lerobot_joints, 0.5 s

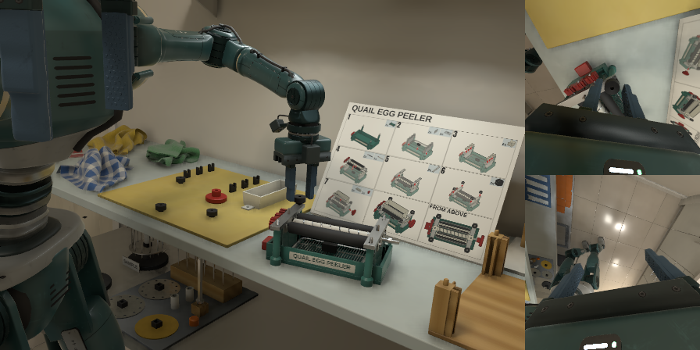R joints 12 116 13 117 -55 99 -150, 303 -373 1243, 0 0 -100, 0 -100 0, 110. L joints 89 69 -105 110 84 -75 166, 411 331 957, 1 0 -100, 83 56 1, 35. Torso joints 476. Base. Camera 481 -707 1304, -14 95 -28, 99 16 4
{"right_j1.pos": 11.8, "right_j2.pos": 116.0, "right_j3.pos": 13.0, "right_j4.pos": 116.9, "right_j5.pos": -55.3, "right_j6.pos": 99.3, "right_j7.pos": -149.9, "right_grip.pos": 100, "left_j1.pos": 88.8, "left_j2.pos": 68.6, "left_j3.pos": -104.6, "left_j4.pos": 110.0, "left_j5.pos": 83.8, "left_j6.pos": -75.0, "left_j7.pos": 166.3, "left_grip.pos": 32, "t1.pos": 475.7, "forward.pos": 0.0, "left.pos": 0.0, "turn_left.pos": 0.0}

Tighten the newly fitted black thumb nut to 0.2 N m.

{"right_j1.pos": 11.7, "right_j2.pos": 116.1, "right_j3.pos": 13.1, "right_j4.pos": 116.9, "right_j5.pos": -55.2, "right_j6.pos": 99.3, "right_j7.pos": -149.9, "right_grip.pos": 100, "left_j1.pos": 91.0, "left_j2.pos": 68.5, "left_j3.pos": -107.1, "left_j4.pos": 109.9, "left_j5.pos": 84.6, "left_j6.pos": -74.1, "left_j7.pos": 142.8, "left_grip.pos": 0, "t1.pos": 475.2, "forward.pos": 0.2, "left.pos": 0.1, "turn_left.pos": 0.0}
